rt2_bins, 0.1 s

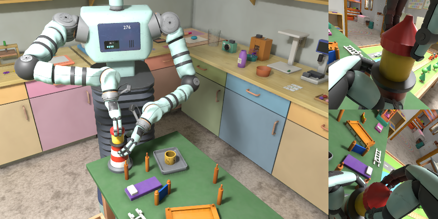R 453 -61 918, -1 1 -100, 100 1 -1, 48, tips 13 9 105, 18 69 105, 3 69 105. L 452 -57 831, 0 -82 -57, -100 0 0, 55, tips 14 -6 105, 18 -73 106, 3 -75 105. Base. Camera 1353 -95 1512, -85 20 -49, 23 97 1

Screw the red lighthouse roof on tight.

0 128 128 128 128 128 96 151 127 121 131 128 132 129 128 130 129 128 128 128 128 128 128 127 128 131 129 128 126 129 128 127 128 128 128 128
